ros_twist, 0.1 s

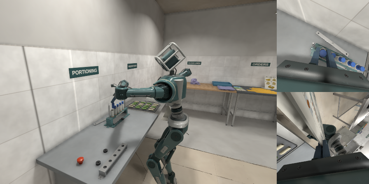R 108 -409 187, -40 61 -68, -87 -1 50, 2. L 529 187 241, 55 15 -82, 24 -97 -1, 21. Base. Camera -157 1169 638, 38 -89 -25, -92 -40 1

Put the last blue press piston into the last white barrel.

right_twist: {linear: {x: 0.000, y: 0.000, z: 0.000}, angular: {x: 0.00, y: 0.00, z: 0.00}}
right_gripper: {position: 0.000}
left_twist: {linear: {x: 0.032, y: -0.009, z: -0.050}, angular: {x: 0.02, y: 0.01, z: -0.11}}
left_gripper: {position: 0.016}
cmd_vel: {linear: {x: 0.000, y: 0.000}, angular: {z: 0.00}}
